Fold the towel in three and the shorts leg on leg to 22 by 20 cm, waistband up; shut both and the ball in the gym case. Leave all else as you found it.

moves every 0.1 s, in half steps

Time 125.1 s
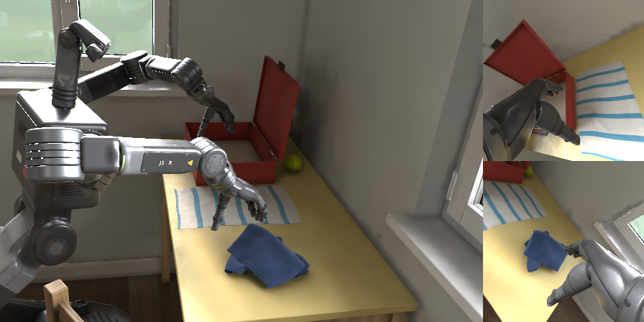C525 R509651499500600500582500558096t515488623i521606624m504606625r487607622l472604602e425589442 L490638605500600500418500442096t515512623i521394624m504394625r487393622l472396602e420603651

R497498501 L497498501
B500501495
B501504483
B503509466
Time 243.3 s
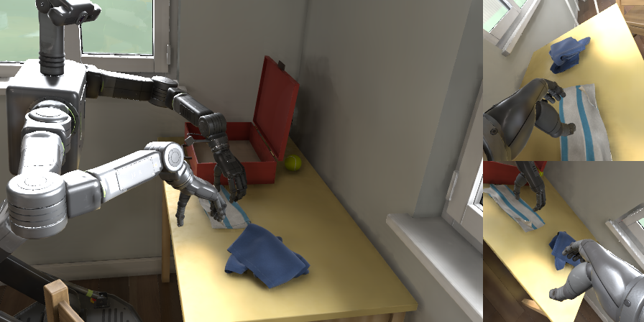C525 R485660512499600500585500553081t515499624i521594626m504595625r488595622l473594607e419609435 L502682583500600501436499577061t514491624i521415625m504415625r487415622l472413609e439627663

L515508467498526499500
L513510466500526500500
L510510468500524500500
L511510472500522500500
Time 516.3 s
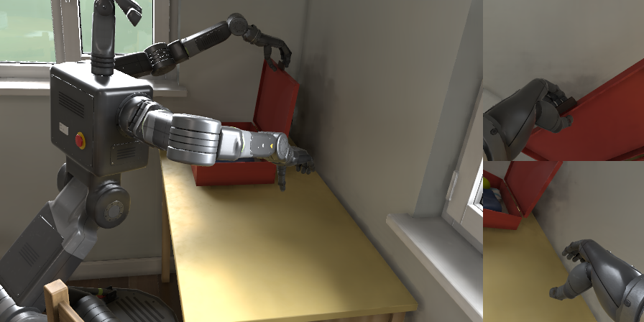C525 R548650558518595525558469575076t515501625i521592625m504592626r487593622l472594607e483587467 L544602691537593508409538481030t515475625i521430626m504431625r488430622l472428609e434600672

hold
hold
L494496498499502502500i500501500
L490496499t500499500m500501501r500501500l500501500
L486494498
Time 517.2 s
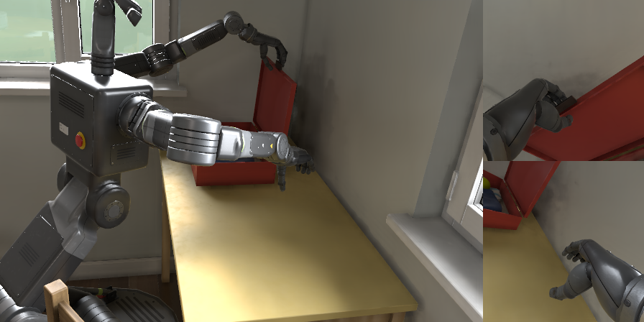C525 R548650558518595525558469575076t515501625i521592625m504592626r487593622l472594607e483587467 L539601691536593507409536482027t515474625i521432626m504432626r488431622l472429609e431602675

L477494495i500501500l500502500
L474496496m500501500
L472494495499500502500t500499500i500501500r500502500l500502500
L470496497i500502500m500502500
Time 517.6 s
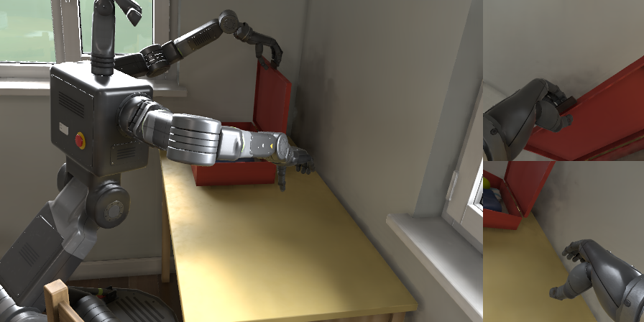C525 R548650558518595525558469575076t515501625i521592625m504592626r487593622l472594607e483587467 L535601690535593507408536481025t516473625i521433626m504433626r488433622l472431609e428604679

L468494494t499498500i500503500m500502500r500502500l500502500
L466498493499500502500t500494498i500504499m500502499
L466496493t501488497i500506498m500503499r500502500l501502500
L466498495t501484495i500509497m500505498
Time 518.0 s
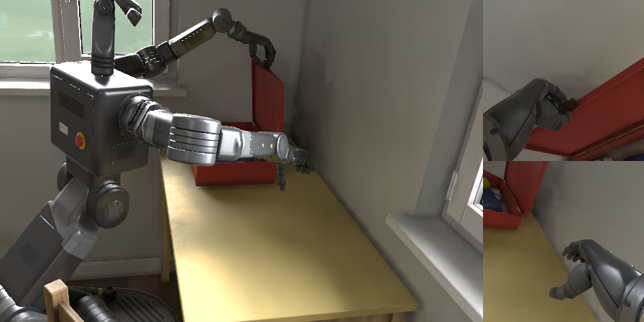C525 R548650558518595525558469575076t515501625i521592625m504592626r487593622l472594607e483587467 L529601688534594507408535481016t516467623i521437625m504436625r488435622l472433609e424606682

L466496493499500502500r500502500l500502500
L464500493t501488496i500507498m500504499l500501500
L464500493t501490496i500507498r500505500l500505500
L464502493t501490496
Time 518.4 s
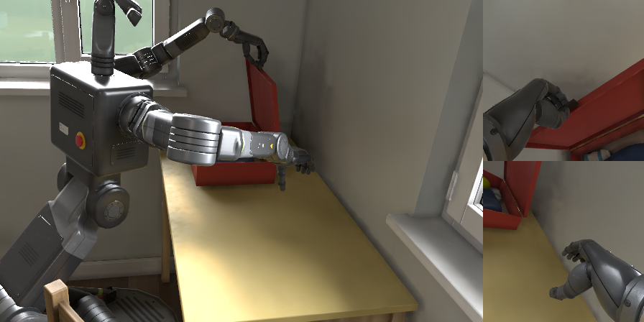C525 R548650558518595525558469575076t515501625i521592625m504592626r487593622l472594607e483587467 L522601687533594507408534481002t516458621i521441624m504440624r488439622l472437609e420608686

L463502492t501491497i499509497m500503499r500505500l500505500
L463504492499502497500t501493498i499508498
L462506494499500496500t501494498i499507498m500502500r500503500l500502500
L464506493500500494500t500496499i500504499r500503499l500502500
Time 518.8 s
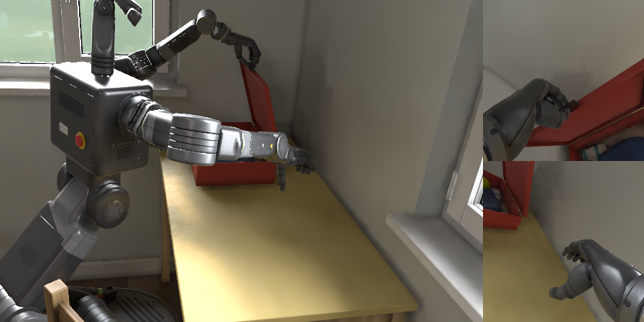C525 R548650558518595525558469575076t515501625i521592625m504592626r487593622l472594607e483587467 L515603685535593507409536481002t516459622i521442624m504441624r487442622l472441609e414612689

L466508493502500494500t500499500i500503500m500500501r500502499
L468508496502500494500t500501501i500501500m500499501
L470508495502500494500t500502501r500501500
L480506498r500499500l500501500
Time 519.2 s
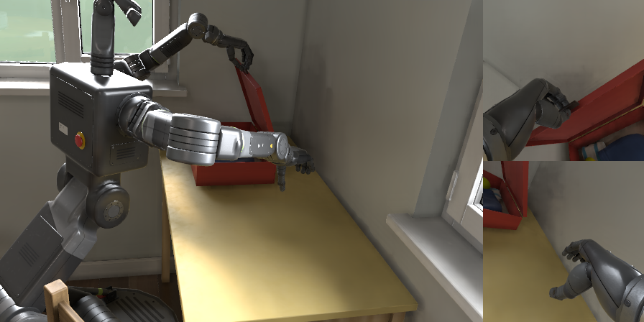C525 R548650558518595525558469575076t515501625i521592625m504592626r487593622l472594607e483587467 L510604684540591508410540482005t516462623i521442624m504440625r487443622l472442609e408616692

Lt499501500i500500501r500501500
Lt499501500l500501500
Lt499502500i500499500
Lt500503501i500498500m500499501r500495500l500493500
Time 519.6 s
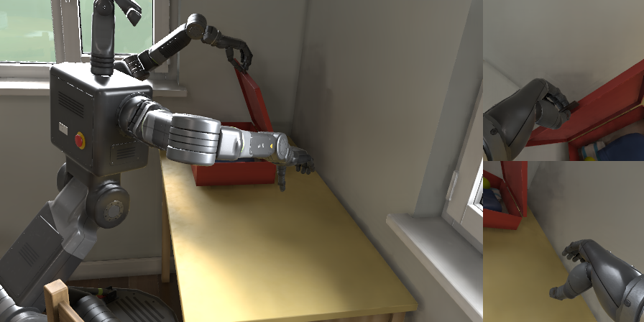C525 R548650558518595525558469575076t515501625i521592625m504592626r487593622l472594607e483587467 L509605684539592508410540482008t515464623i521442625m504440625r487443622l472443609e407617692

Li500497500m500499500
Lt500503501i500497500m500498500
L492500499499500497500m500499500
L488502498499500496500
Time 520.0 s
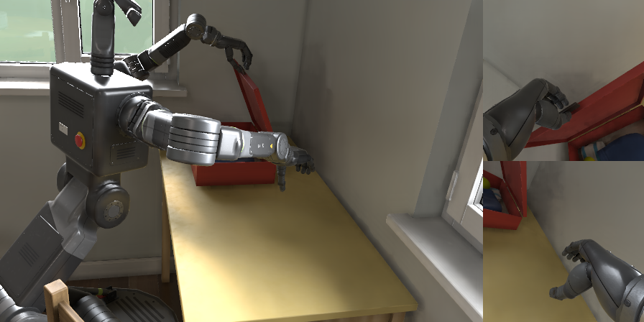C525 R548650558518595525558469575076t515501625i521592625m504592626r487593622l472594607e483587467 L509605684540591508411541481013t515467624i521439625m504439625r487438622l472436609e407617693

L489502501t500501500
hold
hold
L492504499501500498500
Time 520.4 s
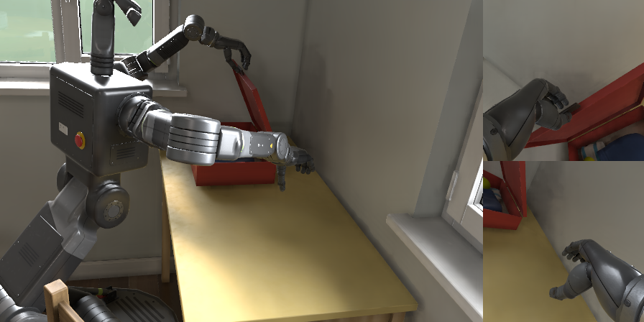C525 R548650558518595525558469575076t515501625i521592625m504592626r487593622l472594607e483587467 L508605684541591508411542482014t515468624i521438625m504439625r487438622l472436609e406619693

L484508497501500496500
L474510496502500492500
L470510495501500490500
L466514495502500488500
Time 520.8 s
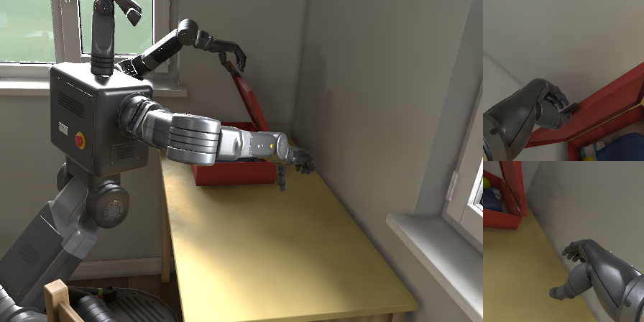C525 R548650558518595525558469575076t515501625i521592625m504592626r487593622l472594607e483587467 L504607683545589509413546482015t515468624i521438625m504439625r487438622l472436609e401623694

L463518492502500488500
L460520494504500487500
L458524493502500486500
L456526492502500486500
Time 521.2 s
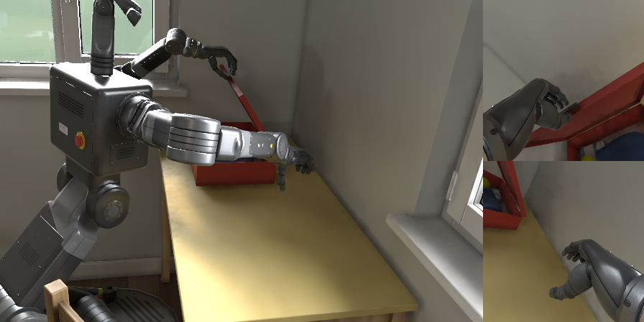C525 R548650558518595525558469575076t515501625i521592625m504592626r487593622l472594607e483587467 L496612681554583511419555483015t515468625i521438625m504439625r487438622l472436609e392630696

L456530492502500488500
L456532492504500489500t500499500
L456534492502500488500
L458534493502500488500
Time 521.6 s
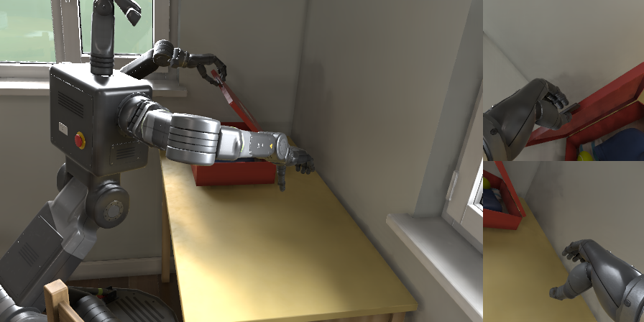C525 R548650558519595525558469575076t515501625i521592625m504592626r487593622l472594607e483587467 L488618680561578513424563484015t515468625i521438625m504439625r487438622l472436609e380638695

L460536494501500490500
L462538494503500490500
L462540494502500492500
L464542495501500492500
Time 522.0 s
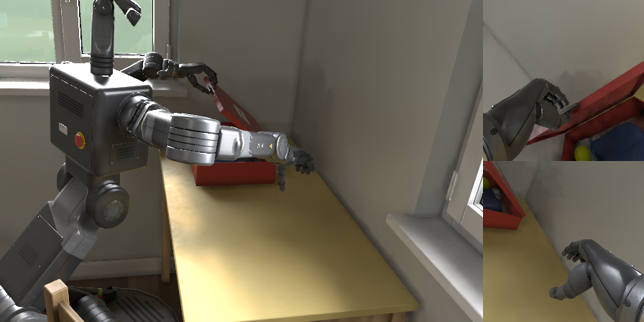C525 R548650558518595525558469575076t515501625i521592625m504592626r487593622l472594607e483587467 L481625678566574514427567485015t515468625i521438625m504439625r487438622l472436609e368645692

L466542495501500492500t500499499m500499500r500499500l500499500
L468542494501500492500
L470542495502500494500t500500499i500499500m500499500
L472544495502502494500
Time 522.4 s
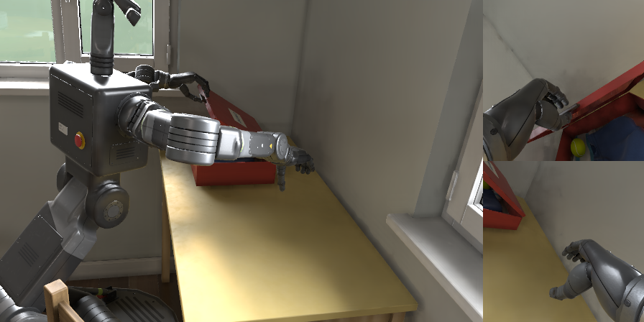C525 R548650558519595525558469575076t515501625i521592625m504592626r487593622l472594607e483587467 L475633677570570515431571485016t515469624i521438625m504438625r487437622l472435609e356650687

L474546496502500494500i500499500m500499500r500499500l500499500
L476546497502500494500t500499500
L478546497i500499500m500499500
L480546498499500496500t500499500
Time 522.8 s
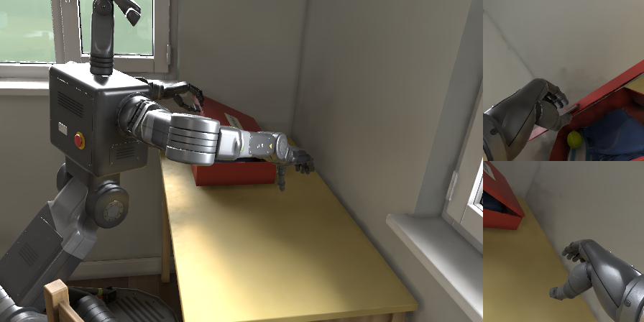C525 R548650558519595525558469575076t515501625i521592625m504592626r487593622l472594607e483587467 L469643676572567515434574487018t515470624i521437625m504437625r487436622l472434609e347655681

L482546498499500496500t500499500m500499500r500499500l500499500
L484544499501500496500t500499500i500499500
L487542500501500496500t500500501
L489542501t500499500
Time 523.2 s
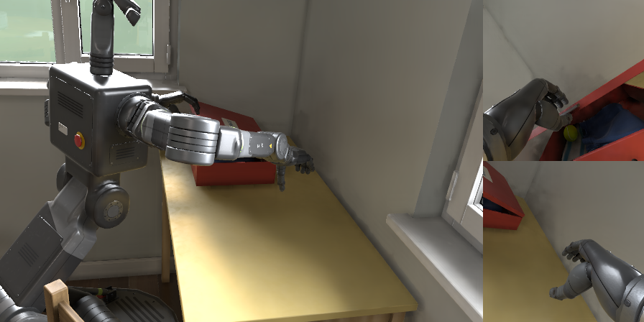C525 R548650558519595525558469575076t515501625i521592625m504592626r487593622l472594607e483587467 L466652675574565515436576487020t515472625i521436625m504436625r487435622l472434609e340659675

L491540501499500497500t500500499m500499500r500499500l500499500
L491536501501500498500t500499499i500499500
L494534500t500500499
L496530501
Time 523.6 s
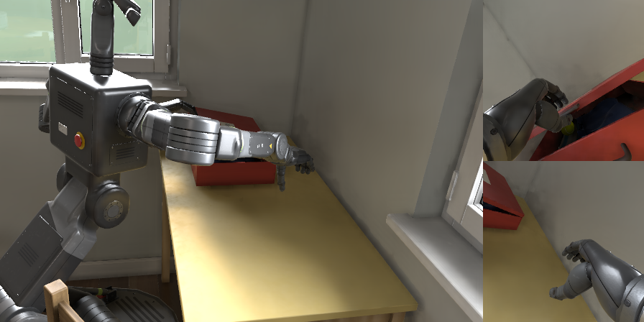C525 R548650558519595525558469575076t515501625i521592625m504592626r487593622l472594607e483587467 L465659675575564516437577487022t515472624i521435625m504435625r487435622l472433609e337663669

L496528501r500499500l501499500
L497524501t500499500
L497520501
L499512502t500498500
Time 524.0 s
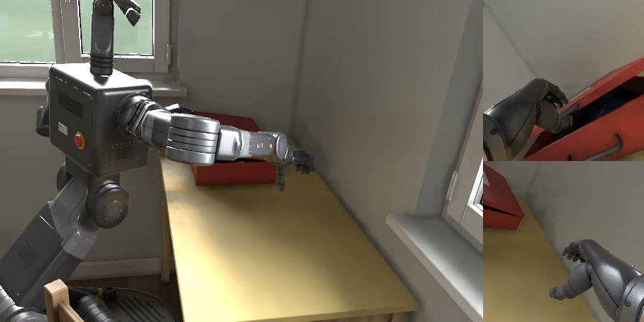C525 R548650558519595525558469575076t515501625i521592625m504592626r487593622l472594607e483587467 L464664675575564516437577487023t515473624i521435625m504435625r487434622l473432609e336665666

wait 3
Lt500497500
hold
L503500505
L504500506
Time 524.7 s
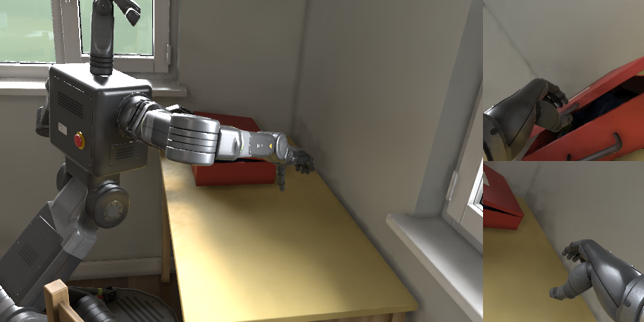C525 R548650558519595525558469575076t515501625i521592625m504592626r487593622l472594607e483587467 L464664675575564516437577487022t515472625i521435625m504435625r487434622l473432609e336665666

hold
hold
hold
L501502503
L499504502
